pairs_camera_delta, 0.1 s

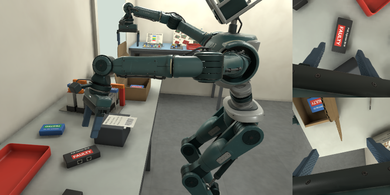R -113 -338 1329, -2 92 38, -99 -7 12, 110. L -181 99 676, -28 94 20, -55 -32 77, 70. Base. Camera 460, 2 -92 -38

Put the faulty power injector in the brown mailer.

R: position x=+0 y=+0 z=+0 | L: position x=-4 y=+9 z=+1 | base forward=+0 left=+0 turn_left=+0.0
